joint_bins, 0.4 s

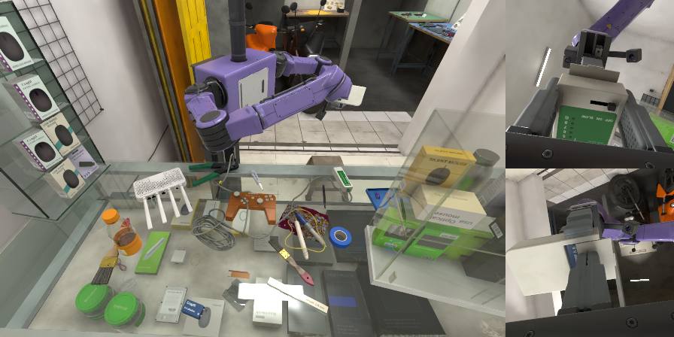R joints 99 38 100 95 -18 -70 -31, 462 44 1262, -19 86 -46, -98 -22 0, 0. L joints 66 67 103 122 55 -43 -40, 462 67 1251, 20 -86 46, 10 -45 -89, 63. Torso joints 814. Base. Camera 716 -752 1608, -46 58 -67, 79 62 -1

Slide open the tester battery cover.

130 138 128 144 127 134 131 14 128 128 128 128 128 128 128 144 128 128 128 128
